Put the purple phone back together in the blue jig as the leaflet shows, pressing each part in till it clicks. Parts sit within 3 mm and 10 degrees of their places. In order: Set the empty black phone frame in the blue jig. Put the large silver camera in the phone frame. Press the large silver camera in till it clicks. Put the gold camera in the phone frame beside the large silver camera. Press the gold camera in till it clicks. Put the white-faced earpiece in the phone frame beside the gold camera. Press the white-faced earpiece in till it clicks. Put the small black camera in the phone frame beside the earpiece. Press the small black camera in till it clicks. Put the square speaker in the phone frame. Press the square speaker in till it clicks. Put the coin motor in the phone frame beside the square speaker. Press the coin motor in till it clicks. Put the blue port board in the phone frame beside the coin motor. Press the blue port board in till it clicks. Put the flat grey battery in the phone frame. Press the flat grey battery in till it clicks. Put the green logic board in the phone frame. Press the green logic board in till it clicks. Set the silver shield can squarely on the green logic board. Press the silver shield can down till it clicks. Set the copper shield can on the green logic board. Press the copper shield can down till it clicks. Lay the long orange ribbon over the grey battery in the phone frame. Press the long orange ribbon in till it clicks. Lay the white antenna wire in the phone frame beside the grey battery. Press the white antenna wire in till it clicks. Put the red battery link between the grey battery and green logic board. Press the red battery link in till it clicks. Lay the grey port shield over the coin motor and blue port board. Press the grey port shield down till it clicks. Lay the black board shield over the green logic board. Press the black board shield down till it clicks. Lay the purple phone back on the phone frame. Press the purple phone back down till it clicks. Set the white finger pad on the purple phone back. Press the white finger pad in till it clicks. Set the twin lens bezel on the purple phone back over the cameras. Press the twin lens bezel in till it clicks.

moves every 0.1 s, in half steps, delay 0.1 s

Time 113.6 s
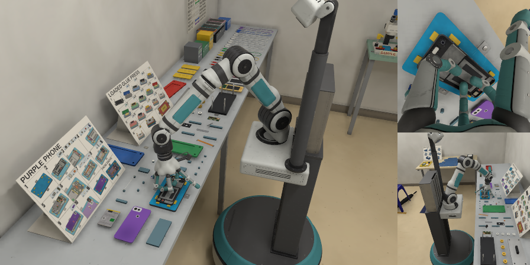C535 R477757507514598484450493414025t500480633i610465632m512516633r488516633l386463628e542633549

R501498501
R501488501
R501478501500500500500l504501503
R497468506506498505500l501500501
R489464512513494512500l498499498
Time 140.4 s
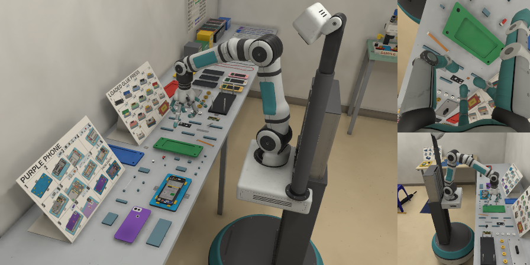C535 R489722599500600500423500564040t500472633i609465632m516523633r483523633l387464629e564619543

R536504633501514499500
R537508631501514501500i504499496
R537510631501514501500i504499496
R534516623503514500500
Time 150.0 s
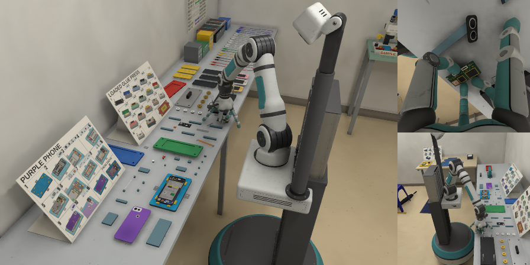C535 R538759643500600500532500595032t500476633i601467639m514520633r486519633l405469642e565629573

R465450425
R456456403
R450466392
R448476388
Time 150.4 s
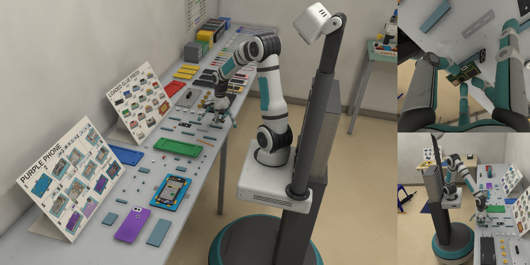C535 R530749626500600501532499595032t500476633i600468640m514520633r486519633l406470642e567623559

R446484384
R446490384r500496498l501500501
R446494384
R446496384
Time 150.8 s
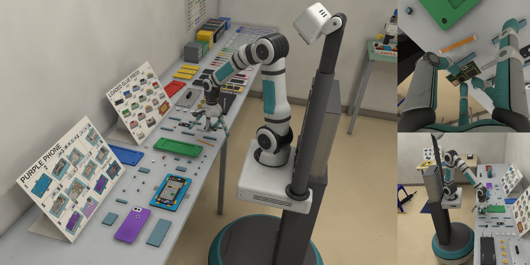C535 R519746601501600501532499595032t500476633i600468640m514520633r486519633l406469642e570618544

R445498385m500496499
R445500385
R444500384
R445500382
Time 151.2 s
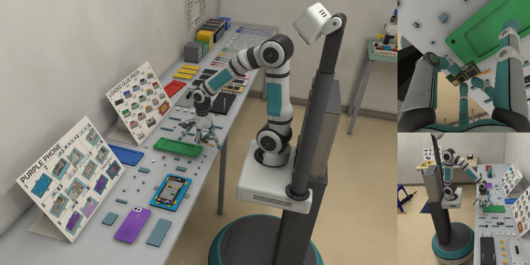C535 R507746575501600501532499595032t500475633i600468640m514519633r486519633l407470643e573617536

R445500385
R445500385499502501500
R444502384
R444506384
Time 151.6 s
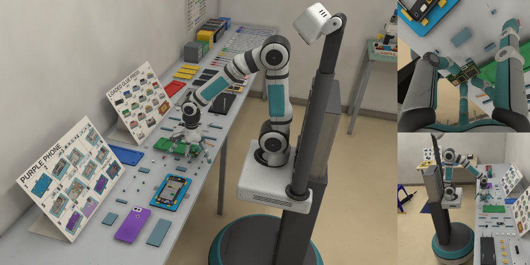C535 R496746550501600502533498594032t500475633i600468640m514519633r486519633l407470643e571617532

R445510385
R447512392
R453518406
R464524427
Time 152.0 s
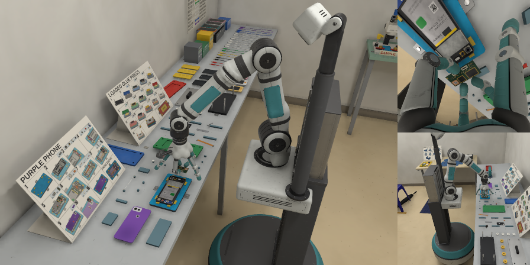C535 R484749526501600501533498594032t500475633i600468640m514519633r486519633l407470643e562619529

R476526452m501496498r499496498
R488522475
hold
R500502500
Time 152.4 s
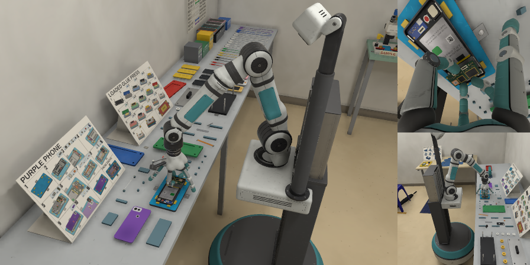C535 R480754516501600501533499594032t500475633i600468640m514519633r486519633l407470643e553621526

R501498501499500501500
hold
R503502503
R504512504
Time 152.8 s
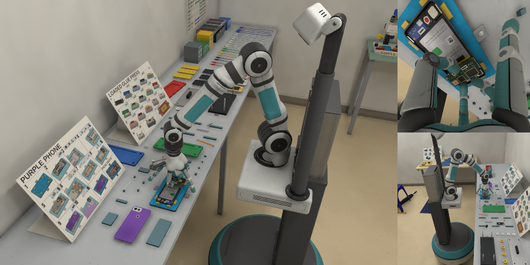C535 R480754516500600500533500594032t500475633i600468640m514519633r486519632l407470643e553621526

R504516504
R503516503499498501500
R501510501
R501504501500500500500
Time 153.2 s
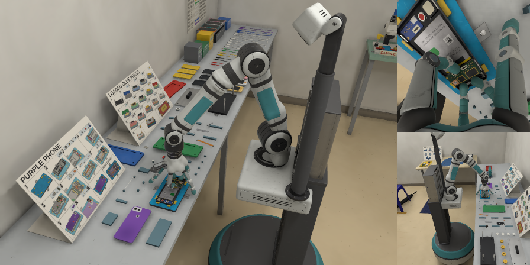C535 R480758517500600500532500595032t500475633i600468640m514519633r486519632l407470643e551622526

hold
hold
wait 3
R503498503
hold
